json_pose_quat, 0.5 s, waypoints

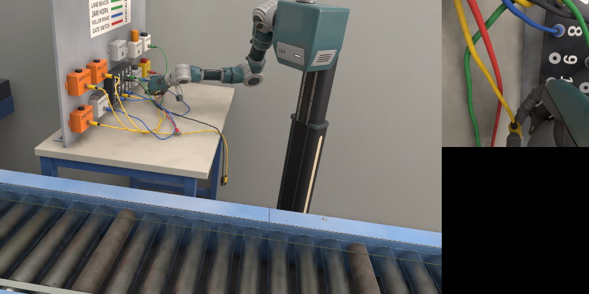R 309 -607 883, -29 -70 -65, 93 -37 -1, 2, tips 18 35 107, 18 60 109, 7 45 63, -10 42 57, -22 42 51. Base. Camera 1139 989 1486, -56 -71 -43, -81 58 9
{"arm": {"position": [0.309, -0.607, 0.883], "rotation": [0.232, 0.750, 0.512, -0.349], "gripper": 0.002, "thumb": [0.018, 0.035, 0.107], "index": [0.018, 0.060, 0.109], "middle": [0.007, 0.045, 0.063], "ring": [-0.010, 0.042, 0.057], "little": [-0.022, 0.042, 0.051]}, "base": [0.000, 0.000, 0.000]}

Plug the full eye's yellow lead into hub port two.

{"arm": {"position": [0.320, -0.586, 0.957], "rotation": [0.228, 0.692, 0.579, -0.366], "gripper": 0.001, "thumb": [0.022, 0.064, 0.083], "index": [0.026, 0.030, 0.083], "middle": [0.007, 0.044, 0.063], "ring": [-0.010, 0.042, 0.056], "little": [-0.021, 0.042, 0.051]}}
